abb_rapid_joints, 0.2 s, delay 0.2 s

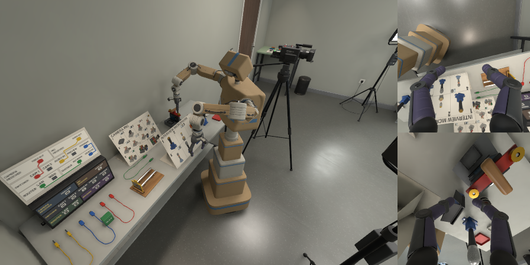R joints 108 34 -126 83 -66 18 -123, 448 -337 1054, 0 0 -100, -15 -99 0, 34, tips 0 -26 146, 0 25 147. L joints 135 43 -133 94 -80 30 -15, 398 395 1197, 0 0 -100, 83 55 0, 73, tips 0 45 146, 0 -45 147. Torso joints 651. Base. Camera 558 1231 2033, -15 -76 -63, -98 20 0
T_ROB_R: MoveAbsJ [107.9,33.9,-126.0,82.8,-65.9,17.7,-123.1], vmax, fine, tool0;
T_ROB_R: g_MoveTo 34.0;
T_ROB_R: Set_thumb [0.0,-26.0,146.3];
T_ROB_R: Set_index [0.0,24.6,146.7];
T_ROB_L: MoveAbsJ [135.2,43.2,-132.7,93.6,-79.6,30.3,-15.2], vmax, fine, tool0;
T_ROB_L: g_MoveTo 73.4;
T_ROB_L: Set_thumb [0.0,45.2,146.0];
T_ROB_L: Set_index [0.0,-44.8,147.0];
Set_torso [651.1];
Set_base [0.0,0.0,0.0];

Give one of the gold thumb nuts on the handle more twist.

T_ROB_R: MoveAbsJ [102.3,36.7,-129.9,81.2,-58.9,14.3,-144.5], vmax, fine, tool0;
T_ROB_R: g_MoveTo 35.4;
T_ROB_R: Set_thumb [0.0,-26.1,146.5];
T_ROB_R: Set_index [0.0,25.6,147.0];
T_ROB_L: MoveAbsJ [135.2,43.1,-132.7,93.5,-79.6,30.3,-15.2], vmax, fine, tool0;
T_ROB_L: g_MoveTo 73.8;
T_ROB_L: Set_thumb [0.0,45.0,145.8];
T_ROB_L: Set_index [0.0,-44.7,146.7];
